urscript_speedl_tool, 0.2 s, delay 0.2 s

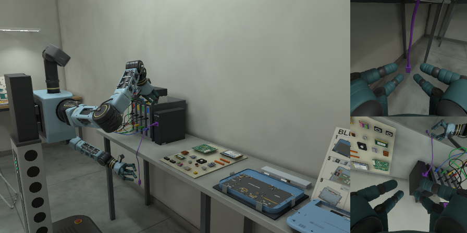R -125 268 1376, 28 85 45, -85 0 53, 36, tips 19 -26 111, 19 26 111, -19 18 131, -19 -19 131. L -256 740 1517, 87 36 -34, -37 1 -93, 37, tips 19 27 111, 19 -26 111, -19 -18 131, -19 18 131. Base. Camera 1324, 0 24 97, 100 1 0

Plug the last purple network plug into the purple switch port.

speedl(in_tool([0.000, 0.000, 0.000, 0.00, 0.00, 0.00]), a=5) # right
rq_move(172) # right
set_thumb([0.000, 0.000, 0.000]) # right
set_index([0.000, 0.000, 0.000]) # right
set_middle([0.000, 0.000, 0.000]) # right
set_ring([0.000, 0.000, 0.000]) # right
speedl(in_tool([0.020, 0.000, 0.049, 0.00, 0.00, 0.00]), a=5) # left
rq_move(170) # left
set_thumb([0.000, 0.000, 0.000]) # left
set_index([0.000, 0.000, 0.000]) # left
set_middle([0.000, 0.000, 0.000]) # left
set_ring([0.000, 0.000, 0.000]) # left
set_base([0.000, 0.000, 0.00])
